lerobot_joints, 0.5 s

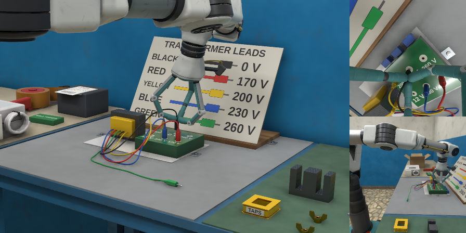R joints 92 8 -109 39 -64 69 7, 722 51 48, 4 24 -97, -94 -32 -12, 3, tips 0 -6 167, 6 3 166, -9 6 168. Torso joints 338. Camera -419 -819 432, 77 59 -24, 61 -79 2
{"j1.pos": 91.8, "j2.pos": 7.6, "j3.pos": -108.8, "j4.pos": 39.3, "j5.pos": -64.4, "j6.pos": 68.6, "j7.pos": 7.0, "grip.pos": 2, "thumb_x.pos": 0.0, "thumb_y.pos": -6.5, "thumb_z.pos": 167.3, "index_x.pos": 5.8, "index_y.pos": 3.3, "index_z.pos": 166.4, "middle_x.pos": -9.0, "middle_y.pos": 5.8, "middle_z.pos": 168.1, "t1.pos": 338.0}

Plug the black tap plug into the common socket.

{"j1.pos": 91.7, "j2.pos": 7.6, "j3.pos": -108.8, "j4.pos": 39.4, "j5.pos": -64.5, "j6.pos": 68.5, "j7.pos": 7.1, "grip.pos": 0, "thumb_x.pos": 0.0, "thumb_y.pos": -4.4, "thumb_z.pos": 165.4, "index_x.pos": 5.0, "index_y.pos": 2.5, "index_z.pos": 165.8, "middle_x.pos": -5.2, "middle_y.pos": 2.7, "middle_z.pos": 165.2, "t1.pos": 337.9}
